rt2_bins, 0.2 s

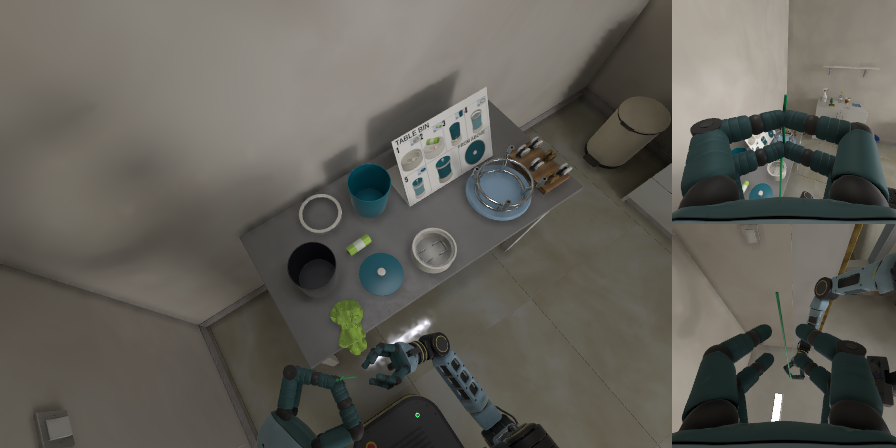R 379 -45 333, 15 83 53, -99 13 7, 24, tips 19 -20 131, 19 20 131, -19 20 131, -19 -20 131. L 390 -3 824, 34 -94 0, -94 -34 0, 0, tips 19 5 108, 19 -5 108, -19 -5 108, -19 5 108. Base. Camera 367 -28 1313, 38 -14 -91, -52 -85 -9

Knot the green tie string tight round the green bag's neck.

0 130 140 128 129 128 128 199 128 128 128 128 128 128 128 128 128 128 128 128 128 128 128 128 128 128 255 128 128 128 128 128 128 128 128 128 128 128 128 128 128 128
